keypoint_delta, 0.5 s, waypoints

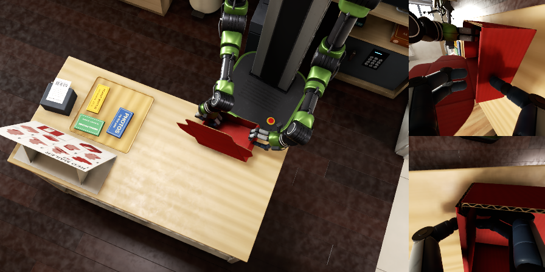R 50 1758 665, 10 99 -14, 94 -14 -33, 5, tips 0 -17 131, 12 7 127, -12 4 126. L 219 1644 550, -85 48 21, 42 87 -25, 35, tips 0 29 132, 12 -23 131, -12 -23 131. Base. Camera 2548, 1 95 32, 100 -1 0

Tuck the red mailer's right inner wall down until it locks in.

R518497489478500504468506506t500518489i500495498m500496497 L524551492502499512506507511t500496499i500500500m500500500 B500500500
